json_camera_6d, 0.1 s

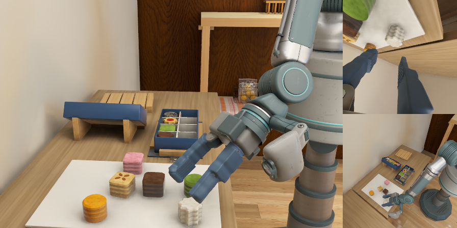R 42 130 599, -65 73 -19, 55 30 -78, 53. Base. Camera 416, 0 -94 -35
{"arm": {"position": [0.042, 0.130, 0.599], "rotation": [0.516, 0.613, 0.599, 0.553, 0.296, -0.779], "gripper": 0.053}, "base": [0.000, 0.000, 0.000]}

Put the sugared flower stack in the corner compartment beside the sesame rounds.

{"arm": {"position": [0.042, 0.131, 0.600], "rotation": [0.516, 0.613, 0.598, 0.554, 0.294, -0.779], "gripper": 0.053}, "base": [0.000, 0.000, 0.000]}
